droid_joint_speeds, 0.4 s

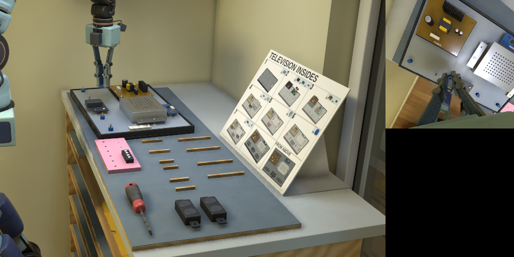R joints -38 26 0 106 0 48 -8, 397 294 111, 0 0 -100, 73 -69 0, 12. Torso joints 397. Base. Camera 57 -1533 644, 32 88 -35, 95 -32 4

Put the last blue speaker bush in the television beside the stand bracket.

[-0.16, 0.12, 0.10, 0.03, -0.06, -0.14, 0.05, 0.95, 0.000, 0.000, 0.000, 0.000]
